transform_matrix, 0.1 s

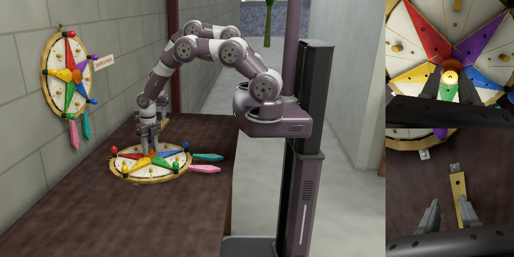R 507 -240 93, 0 0 -100, 99 -14 0, 39. L 505 51 60, 0 0 -100, -76 -65 0, 36. Base. Camera 254 1251 642, 5 -93 -37, -100 -5 -2
right matrix: 0.142 0.990 0.003 0.507 0.990 -0.142 0.001 -0.240 0.001 0.003 -1.000 0.093; gripper: 0.039
left matrix: 0.651 -0.759 0.004 0.505 -0.759 -0.651 -0.001 0.051 0.003 -0.002 -1.000 0.060; gripper: 0.036
base: 0.000 0.000 0.000

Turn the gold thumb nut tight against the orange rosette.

right matrix: 0.142 0.990 0.003 0.507 0.990 -0.142 0.000 -0.240 0.000 0.003 -1.000 0.093
left matrix: 0.652 -0.758 0.003 0.505 -0.758 -0.652 0.000 0.051 0.002 -0.002 -1.000 0.060; gripper: 0.020
